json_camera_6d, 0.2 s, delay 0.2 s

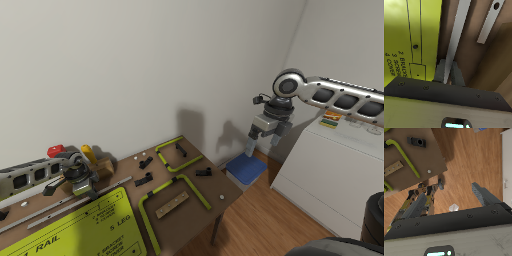R 236 63 429, 0 83 56, 90 -24 36, 110. L -421 286 551, 0 83 55, -58 -45 68, 15. Base. Head -26 34. Camera 562, 0 -83 -55
{"right": {"position": [0.236, 0.063, 0.429], "rotation": [-0.429, -0.503, 0.750, 0.903, -0.238, 0.357], "gripper": 0.110}, "left": {"position": [-0.421, 0.286, 0.551], "rotation": [-0.818, 0.315, -0.481, -0.575, -0.455, 0.680], "gripper": 0.015}, "base": [0.000, 0.000, 0.000], "head": [-0.445, 0.586]}

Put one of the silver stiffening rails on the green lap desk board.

{"right": {"position": [0.236, 0.063, 0.429], "rotation": [-0.429, -0.503, 0.750, 0.903, -0.238, 0.357], "gripper": 0.110}, "left": {"position": [-0.407, 0.286, 0.484], "rotation": [-0.813, 0.319, -0.487, -0.582, -0.452, 0.676], "gripper": 0.000}, "base": [0.000, 0.000, 0.000], "head": [-0.445, 0.586]}
